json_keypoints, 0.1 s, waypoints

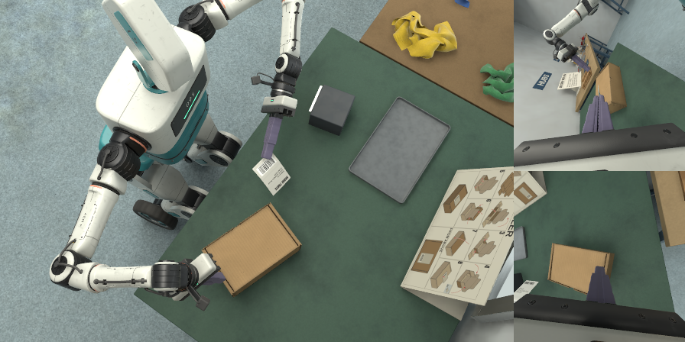R 424 -405 961, 30 25 -92, -45 -81 -37, 0. L 402 -40 987, 15 -94 -32, -53 19 -82, 0. Base. Camera 605 -524 2346, -14 30 -94, 91 41 -1
{"right": {"points": [388.0, -435.8, 1070.8, 428.7, -397.2, 964.2, 419.7, -413.4, 956.8]}, "left": {"points": [383.5, 72.1, 1024.7, 396.4, -38.4, 978.3, 407.1, -42.2, 994.9]}, "base": [0.0, 0.0, 0.000]}

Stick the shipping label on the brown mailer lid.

{"right": {"points": [387.7, -436.2, 1070.7, 428.4, -397.4, 964.2, 419.3, -413.6, 956.7]}, "left": {"points": [398.8, 19.1, 1023.8, 406.1, -92.1, 978.2, 416.6, -96.4, 995.0]}}
